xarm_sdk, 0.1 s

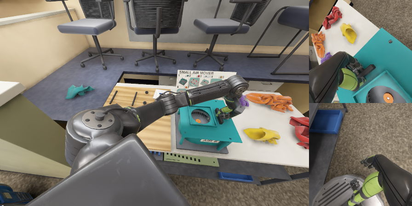R 141 -260 500, 16 70 -69, 54 -65 -53, 96, tips 15 -12 123, 21 106 124, 4 106 125, -13 107 122, -28 104 102. L 584 98 942, -11 33 -94, -61 72 33, 9, tips 15 -35 124, 20 -60 125, 3 -59 125, -12 -56 121, -28 -57 109. Base. Head 50 47. Camera 73 61 1425, 44 53 -73, 77 -64 0
right.set_servo_cartesian([141.2, -260.0, 500.1, -142.6, -29.2, 19.5])
right.set_gripper_position(850)
right.move_thumb(15.0, -12.1, 123.0)
right.move_index(21.1, 105.7, 124.2)
right.move_middle(4.0, 106.4, 125.3)
right.move_ring(-12.5, 106.8, 121.6)
right.move_little(-28.1, 104.4, 102.2)
left.set_servo_cartesian([584.3, 97.8, 942.1, 160.7, 7.1, -141.9])
left.set_gripper_position(82)
left.move_thumb(14.8, -35.1, 123.9)
left.move_index(20.4, -59.8, 124.7)
left.move_middle(2.7, -58.9, 124.8)
left.move_ring(-12.5, -56.1, 121.1)
left.move_little(-27.8, -56.6, 109.2)
base.move(0.0, 0.0, 0.0)
head.move(50.3, 46.6)

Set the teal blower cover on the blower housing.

right.move_thumb(14.9, -12.0, 123.1)
right.move_index(21.1, 105.6, 124.3)
right.move_middle(3.9, 106.3, 125.3)
right.move_ring(-12.6, 106.7, 121.6)
right.move_little(-28.2, 104.3, 102.2)
left.set_servo_cartesian([584.6, 97.9, 938.4, 160.3, 7.1, -142.0])
left.set_gripper_position(0)
left.move_thumb(14.7, -71.1, 104.9)
left.move_index(19.9, -39.4, 115.9)
left.move_middle(4.2, -47.1, 119.0)
left.move_ring(-12.1, -53.0, 119.9)
left.move_little(-27.7, -56.0, 109.2)
base.move(0.1, -0.2, 0.0)
